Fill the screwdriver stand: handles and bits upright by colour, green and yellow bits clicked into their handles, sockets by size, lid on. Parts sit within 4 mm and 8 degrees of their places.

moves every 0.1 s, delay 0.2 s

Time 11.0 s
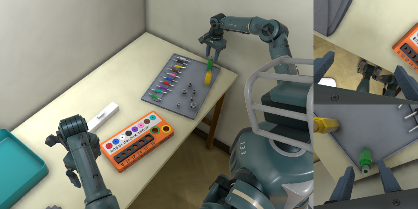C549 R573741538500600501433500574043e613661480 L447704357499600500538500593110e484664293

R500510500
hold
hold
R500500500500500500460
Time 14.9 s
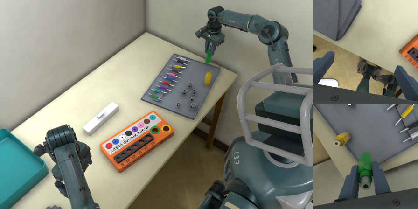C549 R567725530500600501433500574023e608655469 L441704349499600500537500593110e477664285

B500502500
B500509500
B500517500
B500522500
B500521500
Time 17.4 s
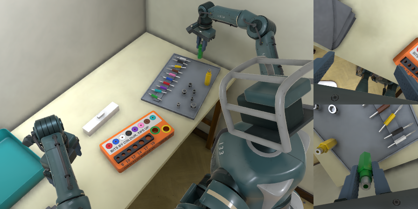C549 R557724538500600502433499574023e599654476 L431704357499600500538500593110e468664293

R518479475515501500500e549472479
R522485470517501502500
R525491468517502504500
R527494468516502506500
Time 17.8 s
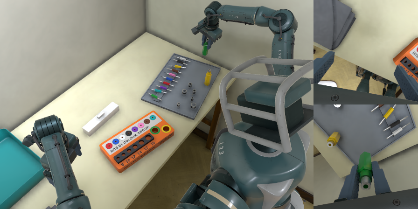C549 R563715530500598521434485573023e614645471 L431704357500600500537500593110e468664293

R526497472515502509500e551494469
R524499476515501510500e550503471
R520500481514500512500
R518500486513500513500e538506471
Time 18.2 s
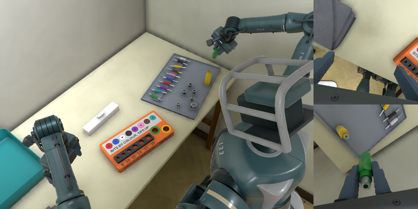C549 R575713517490589544439460568023e637638457 L431704357500600500538500593110e468664293

R515500491512500513500e537515477
R512500494512500514500e534519479
R509500498511499515500
R506499500510498516500
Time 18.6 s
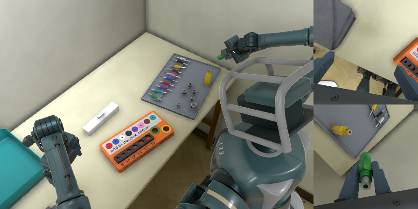C549 R582713512474575560450436558023e655642446 L431704357500600500537500593110e468664293

R501499503508498516500
R496500505507498517500
R488500506506497517500
R480500505504497518500
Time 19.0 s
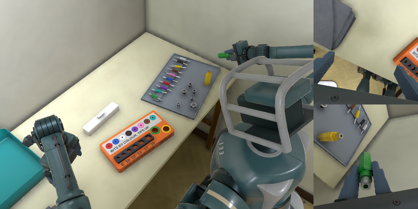C549 R584713512456557569467418547023e668653439 L431704357500600500538500593110e468665293

R467502501500498516500
R454504494495498513500
R450506486491499508500
R451507480488500503500
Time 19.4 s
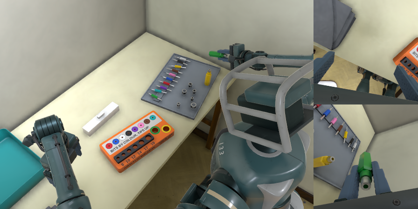C549 R572714513440543568487411544023e673671444 L431704357499600500537500593110e468665293

R453508474486501499500
R455509470486502496500
R458510466486502494500
R461511464485502493500
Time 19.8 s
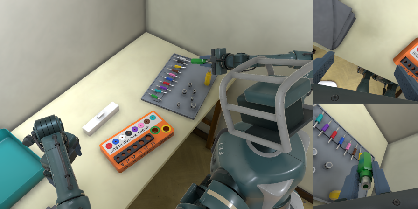C549 R551717503440553560490421560023e661681462 L431704357499600500537500593110e468664293

R463511462485503491500
R464511460485503490500e429525527
R465511459485504490500e429517520
R467511457486504489500
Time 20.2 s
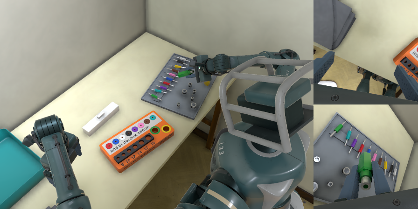C549 R533722487449572547484438577023e637695479 L431704357499600500538500593110e468664293

R469512456486503488500
R470512456486503489500
R472512455486504489500e439502493
R473511454486504488500e443490490
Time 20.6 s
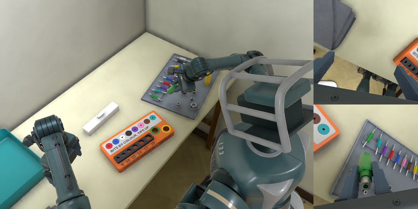C549 R519727468465588532479459589023e605701484 L431704357499600500537500593110e468665293

R474511454486503487500e448480488
R475512454487503487500e452482485
R479512458488503489500e457491482
R482511462489502490500e467493484
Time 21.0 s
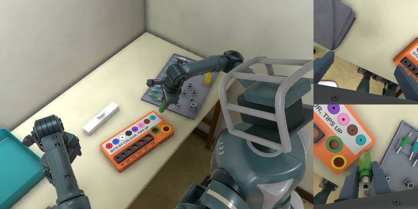C549 R508732448485598514479483596023e580698480 L431704357499600500537500593110e468664293

R488509473492502493500e475495486
R493507484496501496500e487500492
R497505492498500498500
hold
